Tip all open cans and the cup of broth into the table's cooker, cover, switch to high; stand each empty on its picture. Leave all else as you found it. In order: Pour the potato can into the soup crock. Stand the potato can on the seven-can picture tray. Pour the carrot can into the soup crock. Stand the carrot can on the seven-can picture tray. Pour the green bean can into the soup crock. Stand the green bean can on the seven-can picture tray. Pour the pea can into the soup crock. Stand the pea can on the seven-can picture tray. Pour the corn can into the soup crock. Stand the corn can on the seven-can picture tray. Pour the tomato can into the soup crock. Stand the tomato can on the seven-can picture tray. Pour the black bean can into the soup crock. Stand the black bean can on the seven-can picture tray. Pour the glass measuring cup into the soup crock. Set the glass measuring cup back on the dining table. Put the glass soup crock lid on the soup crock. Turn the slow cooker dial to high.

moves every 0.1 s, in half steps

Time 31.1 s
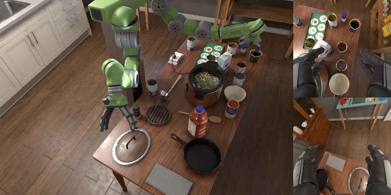C548 R456696385505570429404524517126t518426647i518574647m482574647r482426647e459712479 L655737569516587547595499468091t519553646i518447646m482446647r482554646e574699567

hold
hold
hold
hold
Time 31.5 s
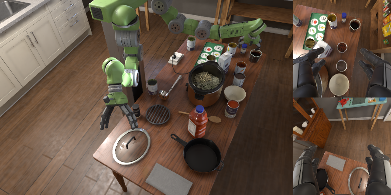C548 R456695387504570428404524517126t518426647i518574647m482574647r482426647e459712479 L655737570516587547595499468091t519553646i518447646m482446647r482554646e574698567

hold
hold
hold
hold
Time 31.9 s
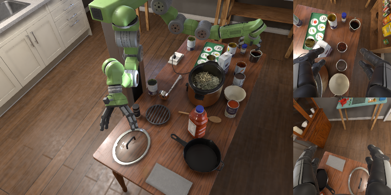C548 R456696386504570429404524517126t518426647i518574647m482574647r482426647e459712479 L655737570516587547595499468091t519553646i518447646m482446647r482554646e574698567

R497500504 L497500504
R498508501e502510499 L498508501e502508499
R498520501e502520499 L498520501e502520499
R498532501e502532499 L498532501e502532499
